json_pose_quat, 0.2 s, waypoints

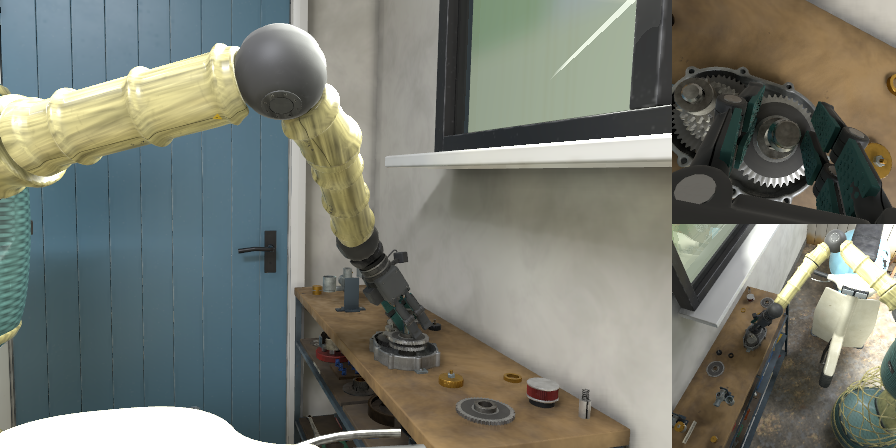R 843 -446 84, 57 -16 -81, -26 -96 0, 46. Base. Camera -21 -1199 401, 65 76 -9, 76 -65 2
{"arm": {"position": [0.843, -0.446, 0.084], "rotation": [0.043, 0.942, -0.127, 0.309], "gripper": 0.046}, "base": [0.000, 0.000, 0.000]}

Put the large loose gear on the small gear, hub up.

{"arm": {"position": [0.843, -0.447, 0.136], "rotation": [0.038, 0.942, -0.123, 0.309]}}
